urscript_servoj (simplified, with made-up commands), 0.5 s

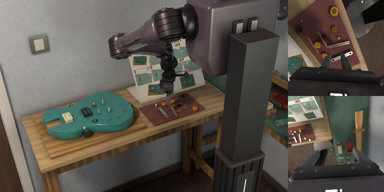R joints -12 120 15 124 -73 25 135, 378 -347 408, 0 0 -100, 0 -100 0, 110. L joints 58 25 -96 88 -68 -28 31, 390 75 73, 0 0 -100, -89 47 0, 32. Torso joints 923. Base. Camera -990 733 1045, 80 -30 -52, -37 -93 -3
right: servoj([-0.2079, 2.0988, 0.2671, 2.1702, -1.2805, 0.4329, 2.3620])
right: rq_move(0)
left: servoj([1.0102, 0.4424, -1.6725, 1.5334, -1.1879, -0.4930, 0.5371])
left: rq_move(182)
set_torso([0.923])
set_base([0.000, 0.000, 0.0000])

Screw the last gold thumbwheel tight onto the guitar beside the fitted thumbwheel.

right: servoj([-0.2125, 2.1005, 0.2699, 2.1716, -1.2776, 0.4320, 2.3661])
left: servoj([0.8296, 0.2422, -1.5402, 1.3637, -1.2120, -0.6624, 1.2722])
set_base([0.000, 0.000, -0.0001])
